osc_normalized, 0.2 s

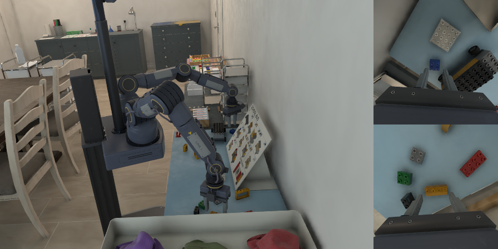R 257 -543 48, 0 0 -100, 69 -73 0, 67. L 665 128 64, 0 0 -100, -97 -25 0, 35. Base. Camera -108 -1428 883, 26 87 -42, 94 -32 -7

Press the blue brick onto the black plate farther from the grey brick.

[0.000, 0.000, 0.000, 0.000, 0.000, 0.000, -0.21, 0.020, -0.006, -0.072, 0.001, 0.002, 0.039, 0.37, 0.000, 0.000, 0.000]
